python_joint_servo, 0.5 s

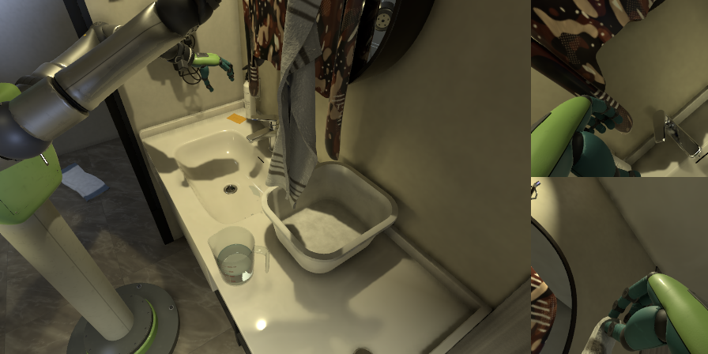R joints 114 -11 -78 26 -31 -19 117, 782 131 1609, 93 37 -6, 6 2 100, 0, tips 20 37 125, 22 53 124, 6 34 94, -9 35 102, -28 57 109. L joints -5 100 13 117 49 -70 68, 513 513 1169, 24 24 -94, -81 -48 -33, 68, tips 15 -6 125, 21 -88 126, 4 -88 125, -12 -89 122, -27 -89 109. Camera 827 -497 1653, -11 73 -67, 99 14 -2
right.servo_j([1.987, -0.196, -1.362, 0.446, -0.540, -0.326, 2.036])
right.gripper.move(0.000)
right.move_thumb(0.020, 0.037, 0.125)
right.move_index(0.022, 0.053, 0.124)
right.move_middle(0.006, 0.034, 0.094)
right.move_ring(-0.009, 0.035, 0.102)
right.move_little(-0.028, 0.057, 0.109)
left.servo_j([-0.095, 1.739, 0.230, 2.042, 0.857, -1.225, 1.178])
left.gripper.move(0.068)
left.move_thumb(0.015, -0.006, 0.125)
left.move_index(0.021, -0.088, 0.126)
left.move_middle(0.004, -0.088, 0.125)
left.move_ring(-0.012, -0.089, 0.122)
left.move_little(-0.027, -0.089, 0.109)

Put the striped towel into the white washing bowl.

right.servo_j([1.862, -0.211, -1.408, 0.440, -0.526, -0.330, 2.028])
right.move_thumb(0.022, 0.046, 0.122)
right.move_index(0.021, 0.043, 0.120)
right.move_little(-0.027, 0.057, 0.109)
left.servo_j([-0.092, 1.736, 0.229, 2.043, 0.857, -1.227, 1.177])
left.move_thumb(0.015, -0.005, 0.125)
left.move_index(0.021, -0.089, 0.126)
left.move_little(-0.027, -0.091, 0.109)
